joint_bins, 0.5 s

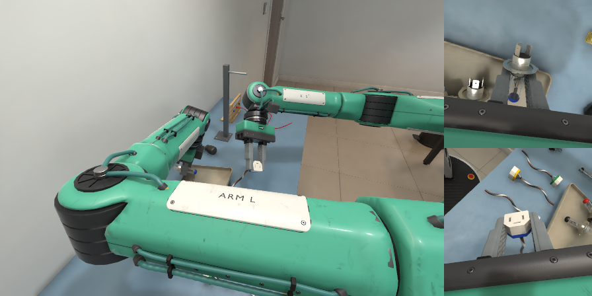R joints 74 -12 -75 60 -65 91 -114, 460 262 952, -67 33 -66, 5 91 41, 31. L joints 86 58 -99 93 73 -78 -84, 638 427 848, 14 20 -97, 84 -54 1, 20. Torso joints 591. Camera 102 514 1353, 73 -30 -62, -39 -92 -1

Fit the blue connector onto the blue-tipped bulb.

110 137 150 122 164 128 156 0 139 110 141 116 163 88 180 1 129
